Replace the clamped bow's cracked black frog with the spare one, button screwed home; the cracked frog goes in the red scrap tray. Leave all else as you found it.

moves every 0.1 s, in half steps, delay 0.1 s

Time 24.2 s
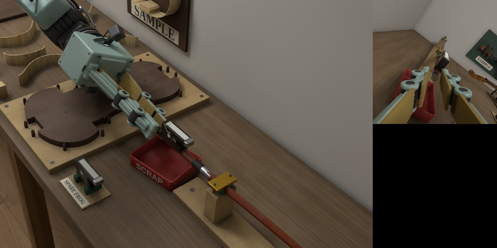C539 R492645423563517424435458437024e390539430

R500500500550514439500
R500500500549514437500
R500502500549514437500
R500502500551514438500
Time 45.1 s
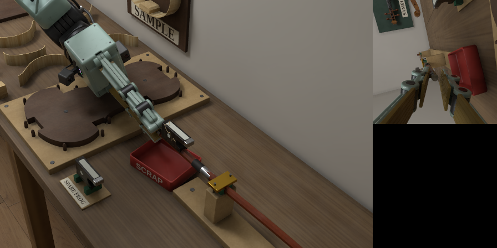C539 R492645423562517424510595530018e390539430

R500502500448484564500
R499502502450484565500
R500502500451486563497
R500502500451486563500
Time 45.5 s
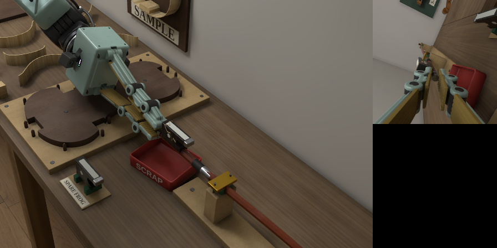C539 R492645423563517424463592490014e390539430

R500502500451486563500
R500502500451486563500
R500502500450486565500
R500502500450488565500
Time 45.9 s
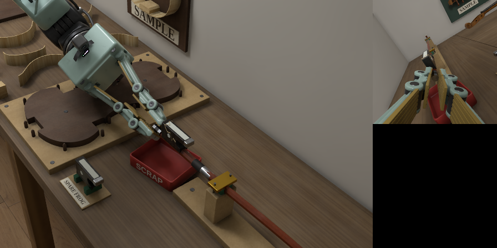C539 R492645423563516424431556454013e390539430

R500502500451488563500
R500500500451486563500
R500500500451486563500
R500500500449486562500
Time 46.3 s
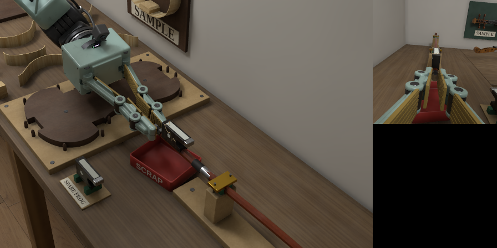C539 R492645423563517424423498436013e390539430

R500500500449486562500
R500500500451486563500
R502500501451486563500
R502500501452486561500
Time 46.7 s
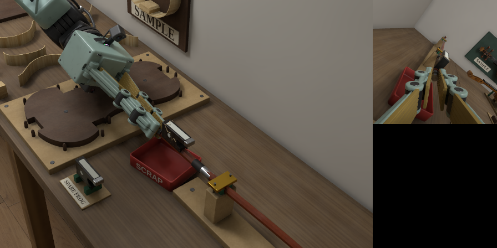C539 R491645423562517424444441441013e390539430

R502502501467488542500
R502502501488494516500
hold
hold
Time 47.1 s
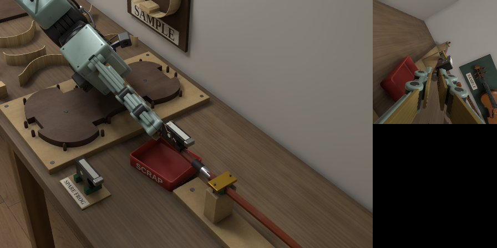C539 R491645423562517423465419453013e390540430

R502502501504500495500
R498502504514502484500
R497502505523504475500
R497500505524504472500
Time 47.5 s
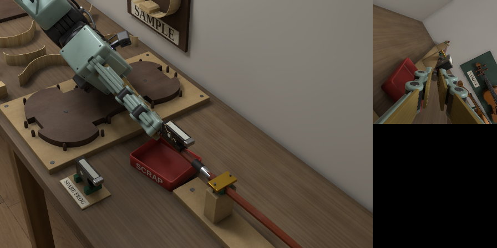C539 R491645423562517423458425449013e390540430

R497502505524506472500
R497504507526504472500
R497502507526504472500
R496500509524504472500
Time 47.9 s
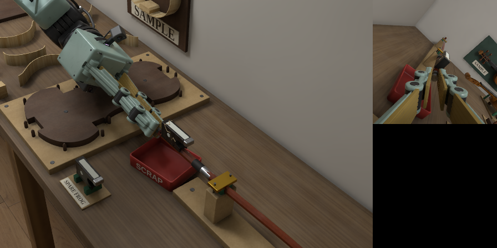C539 R491645424562517424442445440013e390540430

R497502507524506472500
R497500505524506472500
R497500507524506472500
R495500506524504472500
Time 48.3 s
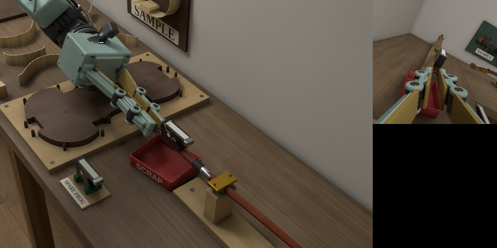C539 R490645425562517424430469436013e389540431

R496500505524504472500
R497500503523506473500
R498500504519506478500
R499500502510504487500
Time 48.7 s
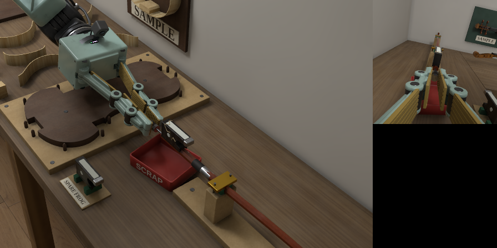C539 R489645426563518424423496436013e388539432

hold
hold
hold
R500500500499500502523
hold
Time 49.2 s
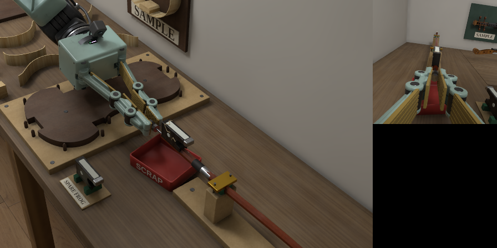C539 R489645426563517424423500437013e388540432

R500500500500500500500
hold
hold
hold
